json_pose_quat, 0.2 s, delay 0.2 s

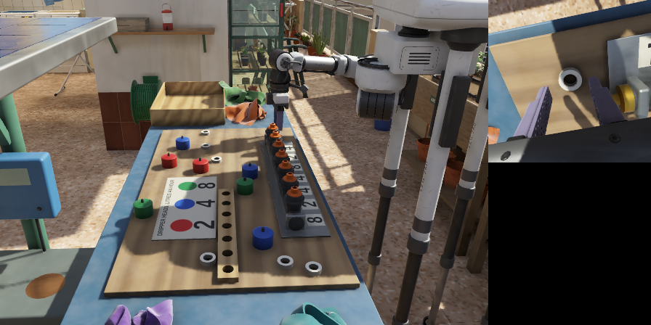R 501 -245 59, 0 0 -100, -13 99 -1, 46. Base. Camera 576 1125 548, 3 -91 -42, -100 -3 0
{"arm": {"position": [0.501, -0.245, 0.059], "rotation": [0.002, -0.064, 0.998, -0.003], "gripper": 0.046}, "base": [0.000, 0.000, 0.000]}

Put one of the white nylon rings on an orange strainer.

{"arm": {"position": [0.503, -0.244, 0.031]}}
